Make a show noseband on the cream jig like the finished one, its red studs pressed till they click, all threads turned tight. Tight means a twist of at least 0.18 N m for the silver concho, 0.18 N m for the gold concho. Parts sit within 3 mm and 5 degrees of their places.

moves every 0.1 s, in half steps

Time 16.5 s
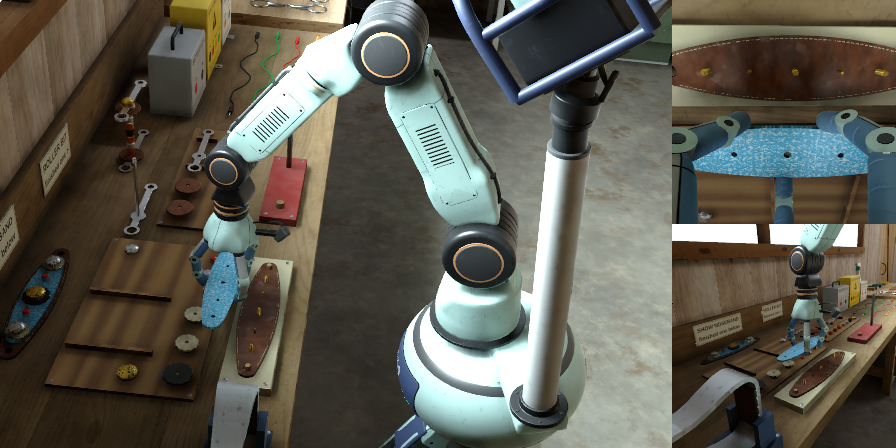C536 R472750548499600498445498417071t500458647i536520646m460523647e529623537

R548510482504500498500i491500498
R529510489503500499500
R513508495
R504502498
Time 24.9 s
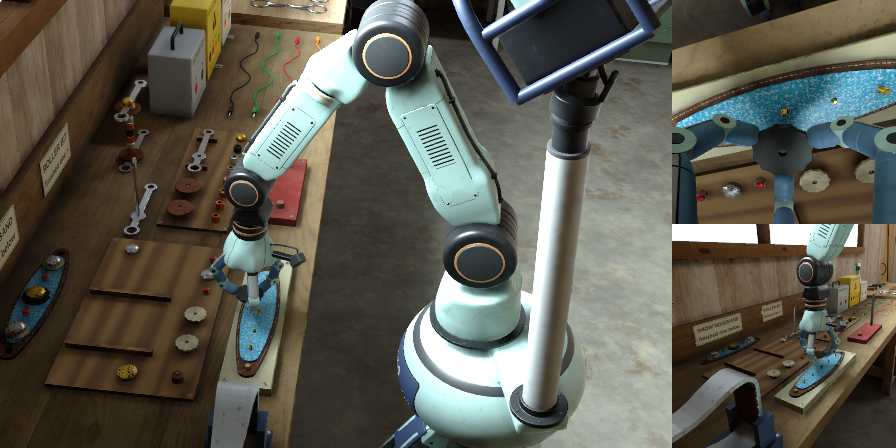C536 R478757546500600500425500433044t500469634i526515632m474515632e528624536

hold
R509504497
R519510493
R523520491
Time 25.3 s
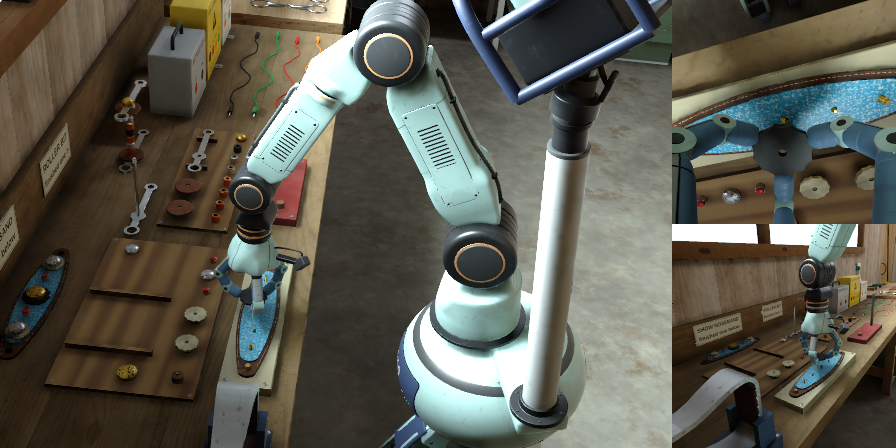C536 R481758545500600500425500433044t500469634i526515632m474515632e528624535

R520526492
R512522496
R504516498
R500514500
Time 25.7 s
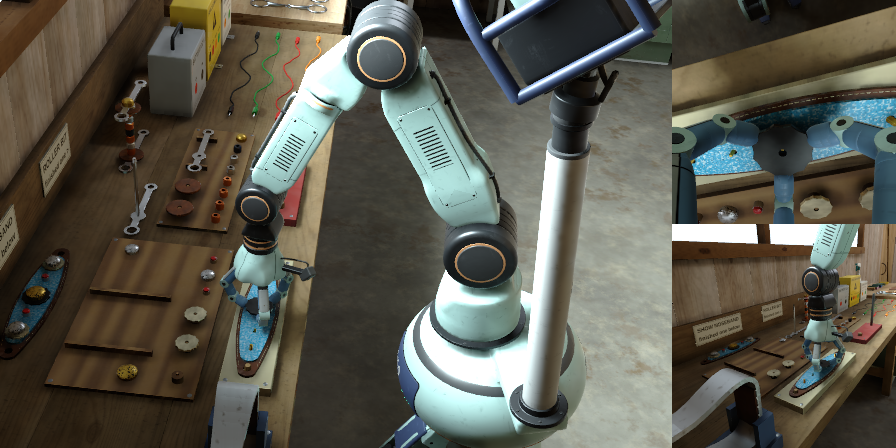C536 R483763544500600500425500433044t500469634i526515632m474515632e526625536

R500512500
R500508500
hold
hold
R500498500t500503499i493497497m506497497
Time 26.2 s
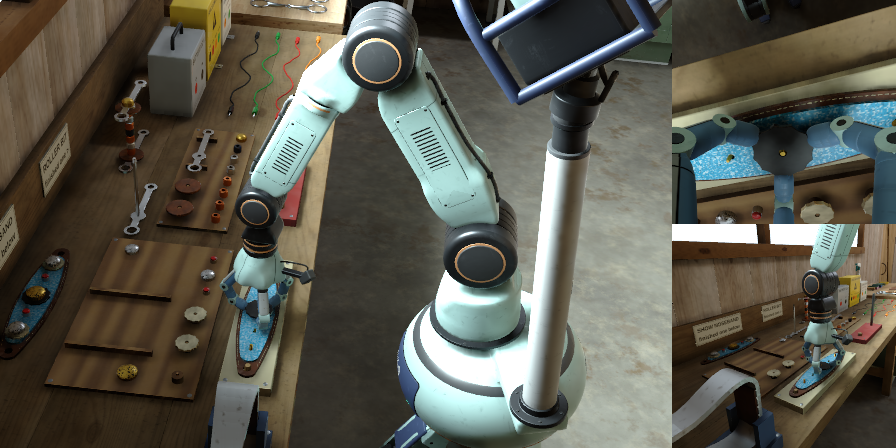C536 R483764544500600500425500433044t500469633i526515632m474515632e524626536

Rt500501500i498499499m502499499
Rt500499501i501500500m499500500
Rt500497504i503502502m497502502
Rt500498503
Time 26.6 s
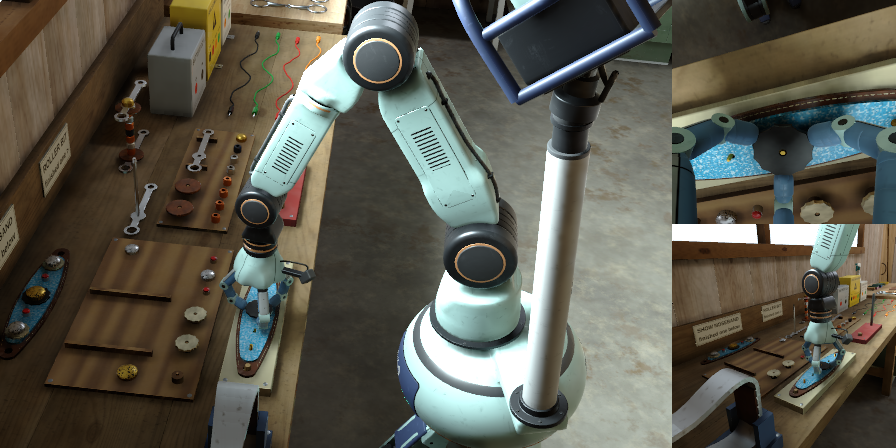C536 R483764544500600500425500433047t500467635i527515633m473515633e524626536

hold
hold
R500486500t500498501
R495470497t500498500i499499498m502499498
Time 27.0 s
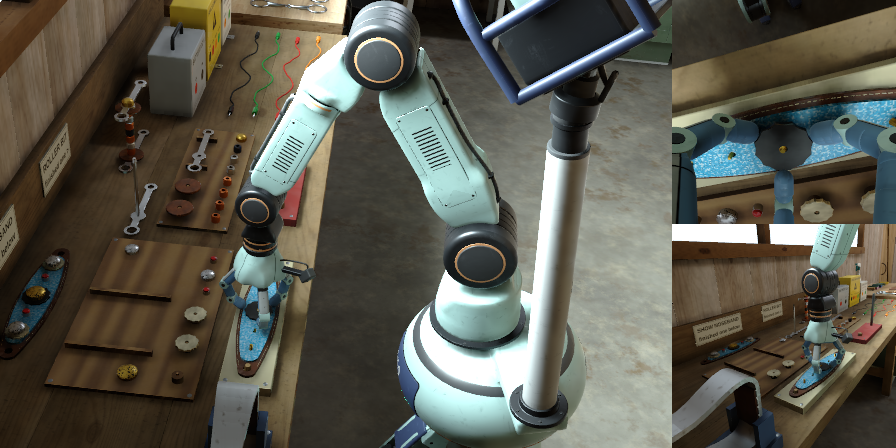C536 R483763544500600500425500433050t500467637i529516634m471516634e526625536

R470464480t500501497i500500499m500500499
R442468461
R419480445500502500500m499501501
R406496439i500500501
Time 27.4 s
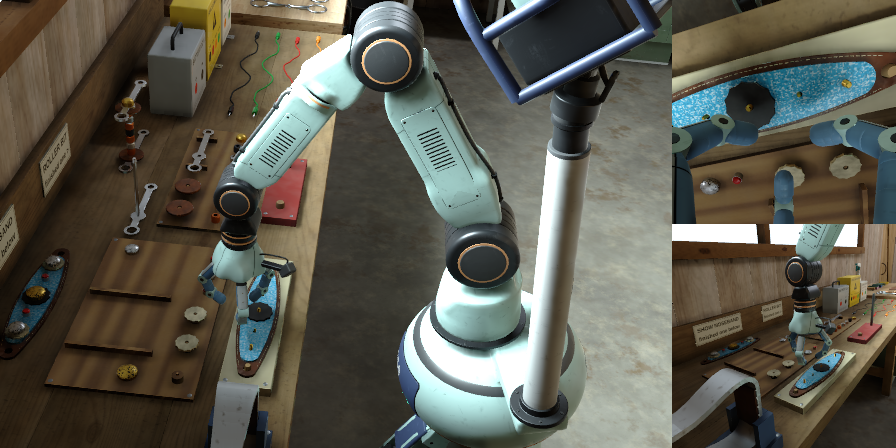C536 R472756536500600501425500434049t500467634i528516633m472516633e525625532

R412508441
R422514447
R445518463499502502500
R464520475
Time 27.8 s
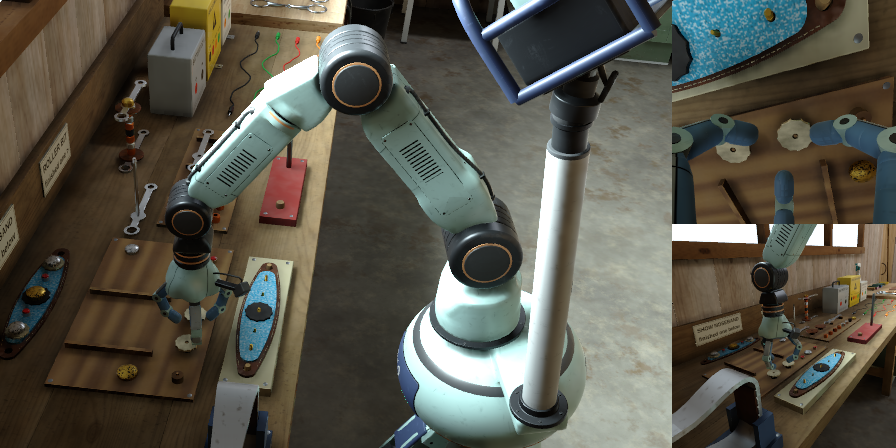C536 R456758525500600501424501434050t500467634i528516634m471517634e514633528

R483512489
hold
hold
hold
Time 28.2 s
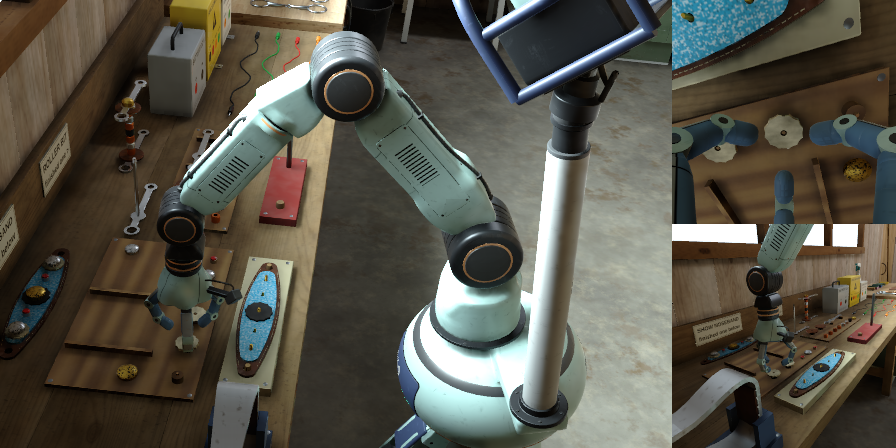C536 R454760524500600500424500435050t500467634i528516634m471517634e513634527

hold
R500510500
R502520501
R502528501
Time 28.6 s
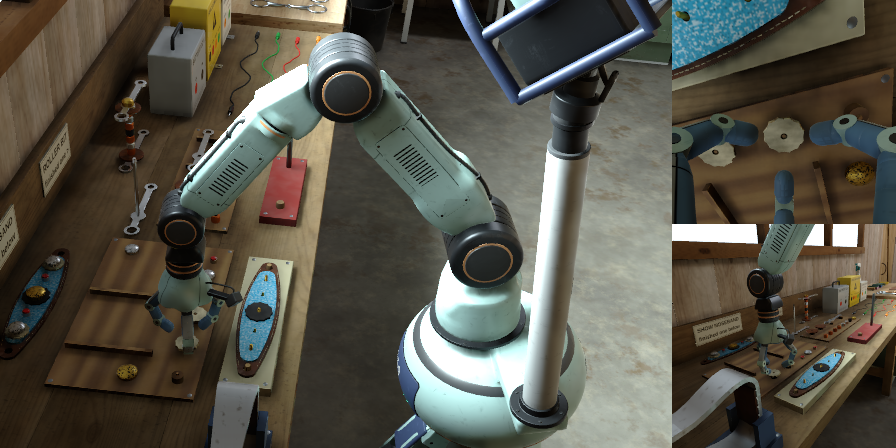C536 R454762524500600500424500435050t500467634i528516634m471517634e512635527

R500532500500498500500t500505499i496498499m505497499
R500526500
R500516500500500500500t500504499
R502508501i495497499m505497499
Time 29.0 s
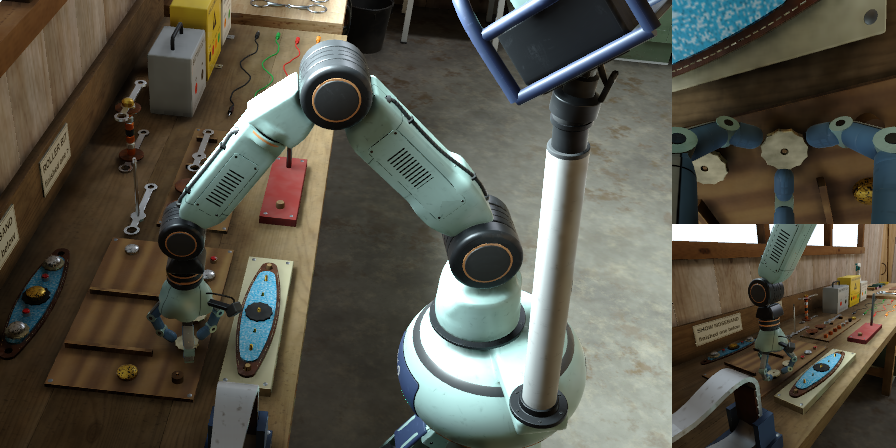C536 R454767524500600500425500434041t500472633i525514633m475514633e509638527

Ri495497499m505497499
R500500500t500507500i495497499
Rt500505500i500500499m500500499
Rt500499500i499500499m501499499
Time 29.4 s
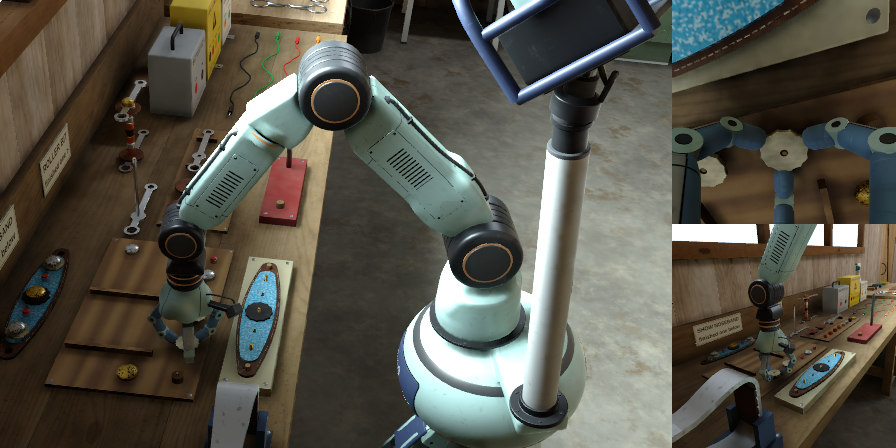C536 R454768524500600500425500434036t500475633i523513633m477513633e508638527

Rt500500499i495497498m505497498
R500498500t500502497i492495496m508495496
R500488500t500505497i491495496m509495496
R502474501
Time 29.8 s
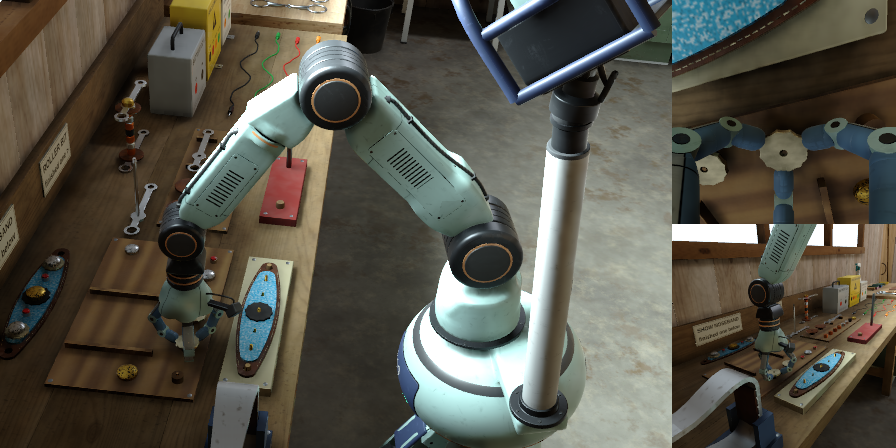C536 R454767524500600500425500434035t500474632i522512632m478512632e509638527

R510454500
R521442497
R549450495500498500500
R577468494
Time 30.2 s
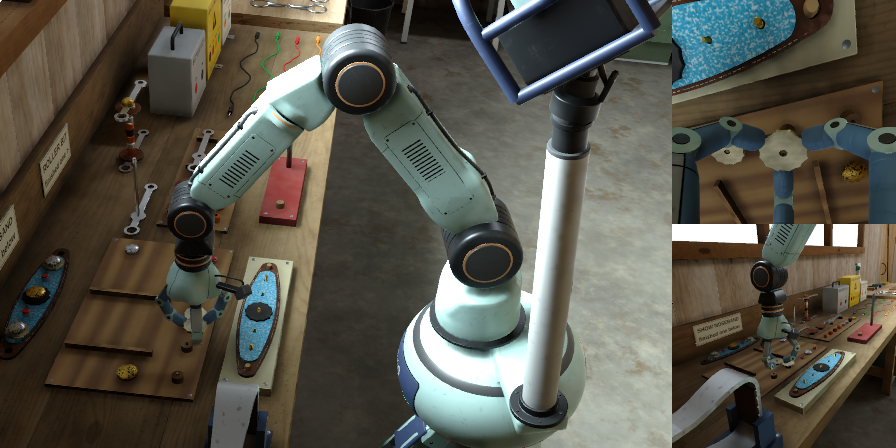C536 R459756523499600500425500434035t500474632i522512632m478512632e518630527

R584488494
R574504494
R551510496499498497500
R533512498
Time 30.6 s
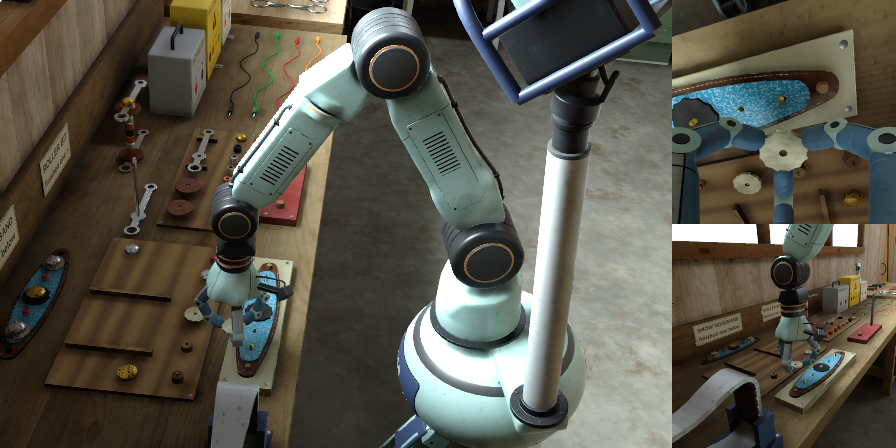C536 R475756522500600500426500433035t500474632i522512632m478512632e527624527

R514508500
hold
hold
hold
R509504497
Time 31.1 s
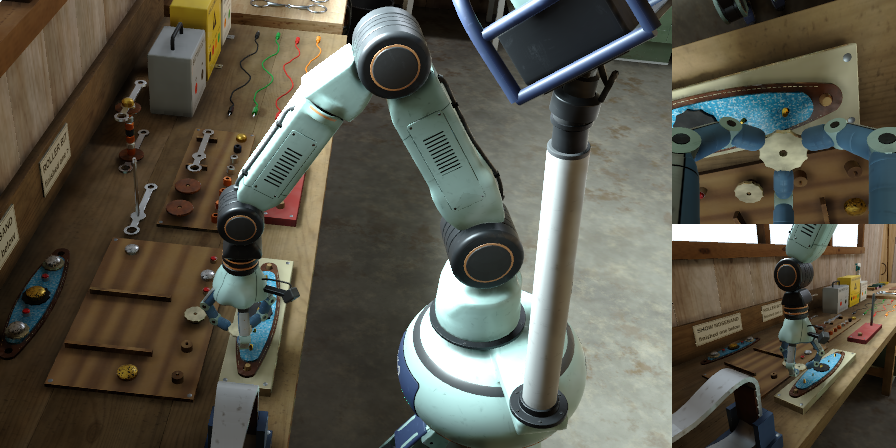C536 R477757522500600500426500433035t500474632i522512632m478512632e527624527

R520510492
R524520490
R521526490500502500500
R511522495
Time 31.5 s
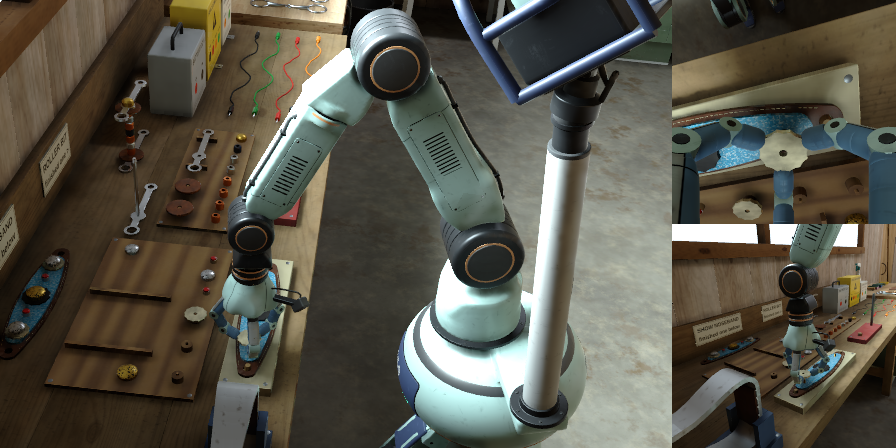C536 R481761520500600500425500433035t500474632i522512632m478512632e526625526

R503516499
R502516501
R500512500
R500506500
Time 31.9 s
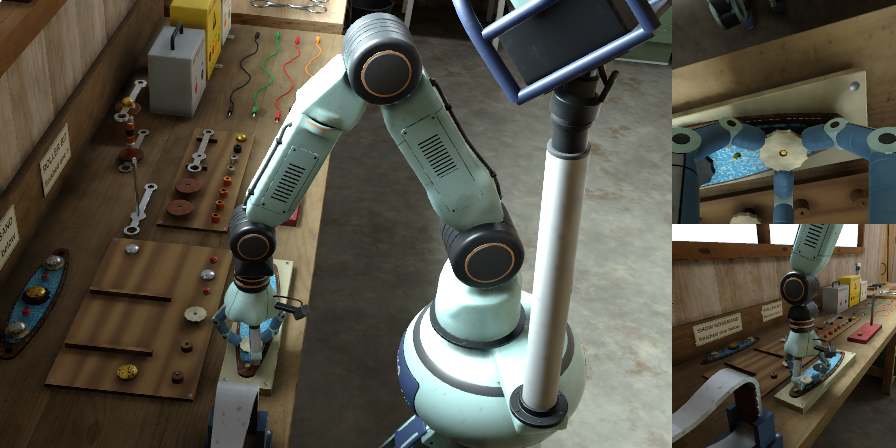C536 R482764520500600500425500434035t500474632i522512632m478512632e524626526

hold
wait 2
Rt500502499i496498498m504498498
R500498500t500501500i499500500m501500500
Rt500498500i502501500m498501500
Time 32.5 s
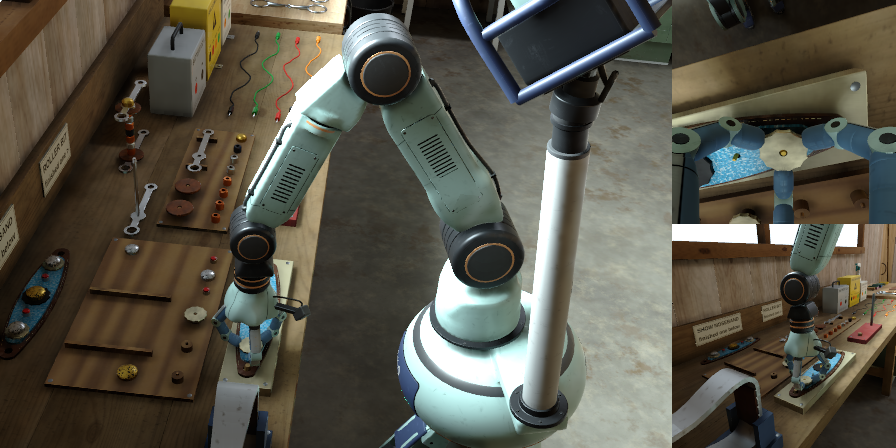C536 R482764520500600500425500434036t500473632i523513633m477513633e524626526

Rt500496500i504502500m497502500
Rt500495500m497502499
Rt500497500
R500498500i502502500m498502500
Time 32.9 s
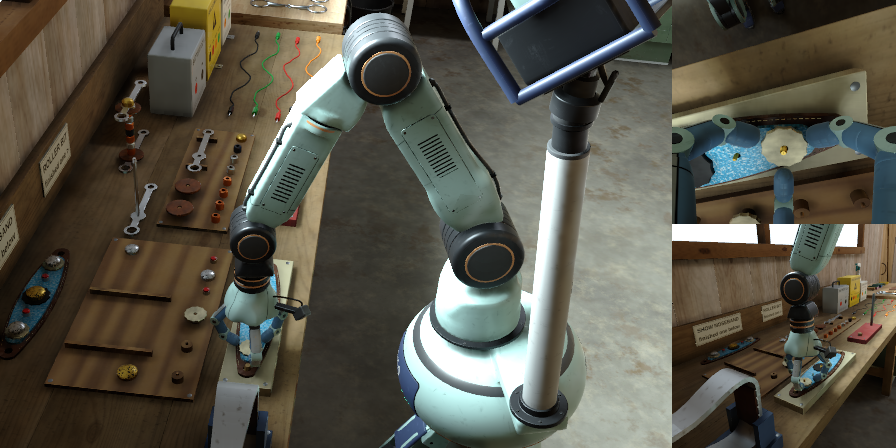C536 R482764520500600500425500434044t500469632i526514633m474515632e524626526

R500484500
R495470504500498500500t500498502i502502501m497502502
R473464523500486500500i502501501
R449468543500476500500
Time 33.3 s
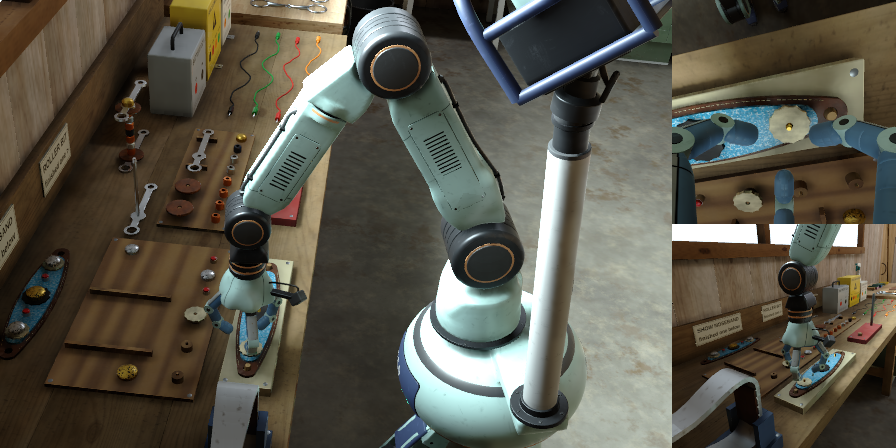C536 R478758524500600500430500428049t500467634i528516633m472517634e527624527

R425480561500468500500
R418496568500464500500
R421506567500464500500
R431514559502464501500
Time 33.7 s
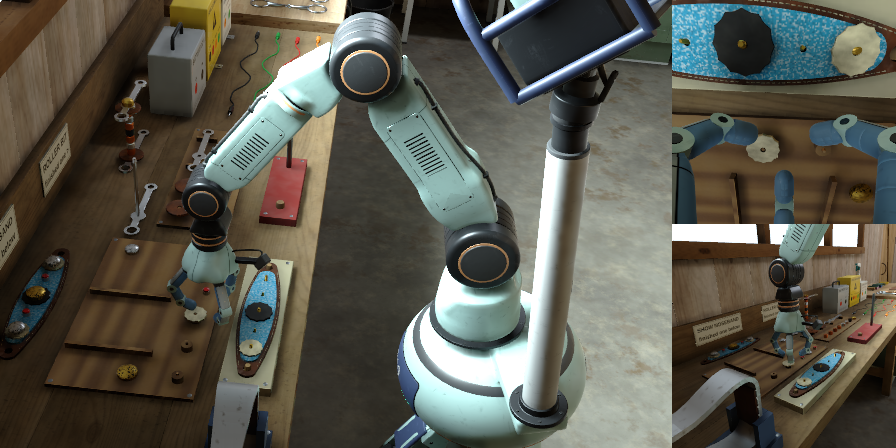C536 R461757538501600499451500413050t500467634i528516634m471517634e519629533

R449518543502466501500
R468518526501472503500
R485512512501484503500
hold
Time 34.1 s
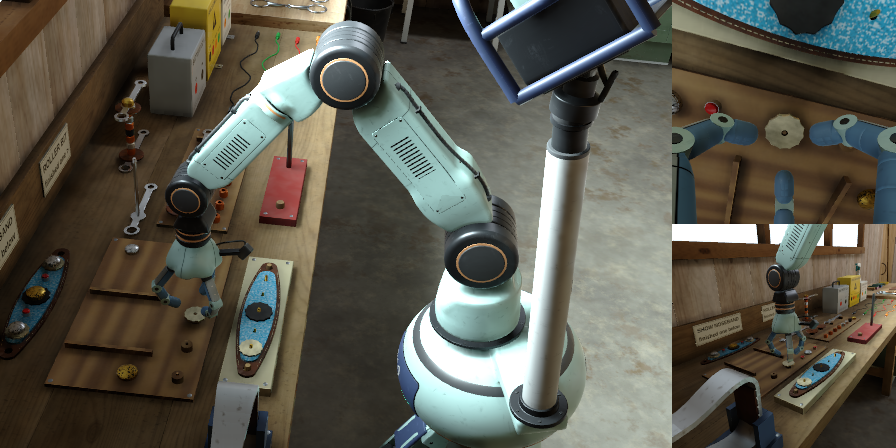C536 R455760543500600500466500406050t500467634i528516634m471517634e513634536

hold
R500500500500500500500
R500500500
R500504500
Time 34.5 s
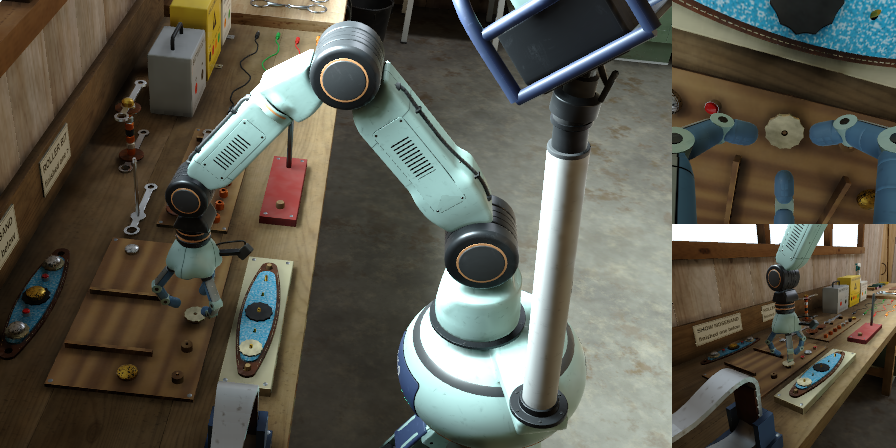C536 R455760543500600500466500406050t500467634i528516634m471517634e513634536

R500514500500498500500
R500524500
R500530500500498500500
R501530498t500505499i496498499m504497499
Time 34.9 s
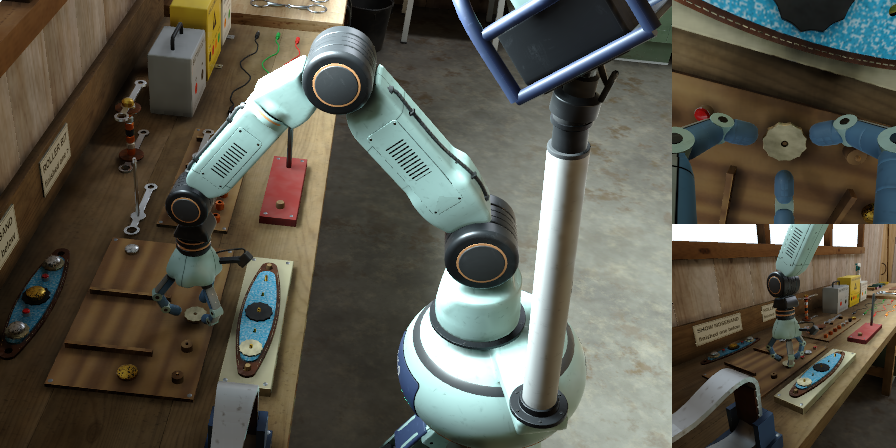C536 R455765543500600500468500405050t500467634i528516634m471517634e510636536

R501522498
R500512500
Ri495497499m504498499
Rm505497500
